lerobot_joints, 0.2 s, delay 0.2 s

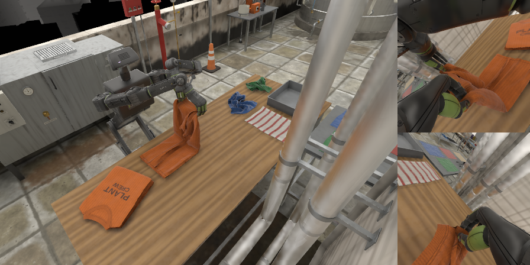R joints 113 -19 -82 26 80 -77 30, 607 141 303, 1 0 -100, 96 29 0, 1, tips 16 41 123, 21 58 126, 4 56 125, -13 53 122, -28 53 110. L joints 107 47 -64 118 88 -97 54, 412 142 302, 0 0 -100, -95 30 0, 1, tips 16 -42 123, 20 -60 126, 4 -58 125, -13 -53 122, -28 -55 110. Torso joints 325. Base. Camera 1362 -583 1113, -53 50 -68, 71 71 -4
{"right_j1.pos": 112.7, "right_j2.pos": -19.0, "right_j3.pos": -81.6, "right_j4.pos": 26.1, "right_j5.pos": 80.0, "right_j6.pos": -77.2, "right_j7.pos": 30.2, "right_grip.pos": 1, "right_thumb_x.pos": 16.4, "right_thumb_y.pos": 41.0, "right_thumb_z.pos": 122.8, "right_index_x.pos": 21.2, "right_index_y.pos": 57.6, "right_index_z.pos": 125.5, "right_middle_x.pos": 4.0, "right_middle_y.pos": 56.2, "right_middle_z.pos": 125.0, "right_ring_x.pos": -12.8, "right_ring_y.pos": 52.8, "right_ring_z.pos": 122.2, "right_little_x.pos": -27.9, "right_little_y.pos": 53.2, "right_little_z.pos": 109.6, "left_j1.pos": 106.5, "left_j2.pos": 46.6, "left_j3.pos": -63.7, "left_j4.pos": 117.8, "left_j5.pos": 87.7, "left_j6.pos": -96.9, "left_j7.pos": 54.0, "left_grip.pos": 2, "left_thumb_x.pos": 16.1, "left_thumb_y.pos": -42.3, "left_thumb_z.pos": 122.6, "left_index_x.pos": 20.4, "left_index_y.pos": -59.9, "left_index_z.pos": 125.7, "left_middle_x.pos": 3.9, "left_middle_y.pos": -57.5, "left_middle_z.pos": 125.1, "left_ring_x.pos": -12.6, "left_ring_y.pos": -52.7, "left_ring_z.pos": 121.8, "left_little_x.pos": -28.0, "left_little_y.pos": -54.5, "left_little_z.pos": 109.6, "t1.pos": 325.2, "forward.pos": 0.0, "left.pos": 0.0, "turn_left.pos": 0.0}

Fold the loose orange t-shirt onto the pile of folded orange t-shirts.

{"right_j1.pos": 109.3, "right_j2.pos": -13.2, "right_j3.pos": -83.0, "right_j4.pos": 37.1, "right_j5.pos": 77.7, "right_j6.pos": -75.8, "right_j7.pos": 35.6, "right_grip.pos": 0, "right_thumb_x.pos": 19.2, "right_thumb_y.pos": 66.6, "right_thumb_z.pos": 110.3, "right_index_x.pos": 20.0, "right_index_y.pos": 40.5, "right_index_z.pos": 118.4, "right_middle_x.pos": 4.1, "right_middle_y.pos": 48.9, "right_middle_z.pos": 121.7, "right_ring_x.pos": -12.1, "right_ring_y.pos": 52.3, "right_ring_z.pos": 122.0, "right_little_x.pos": -27.8, "right_little_y.pos": 53.1, "right_little_z.pos": 109.6, "left_j1.pos": 104.7, "left_j2.pos": 46.9, "left_j3.pos": -66.6, "left_j4.pos": 121.5, "left_j5.pos": 85.1, "left_j6.pos": -94.0, "left_j7.pos": 57.1, "left_grip.pos": 0, "left_thumb_x.pos": 18.3, "left_thumb_y.pos": -67.0, "left_thumb_z.pos": 110.3, "left_index_x.pos": 19.9, "left_index_y.pos": -41.6, "left_index_z.pos": 118.5, "left_middle_x.pos": 4.0, "left_middle_y.pos": -49.8, "left_middle_z.pos": 121.5, "left_ring_x.pos": -12.6, "left_ring_y.pos": -52.6, "left_ring_z.pos": 121.8, "left_little_x.pos": -28.0, "left_little_y.pos": -54.5, "left_little_z.pos": 109.6, "t1.pos": 325.5, "forward.pos": 0.0, "left.pos": 0.1, "turn_left.pos": 0.0}
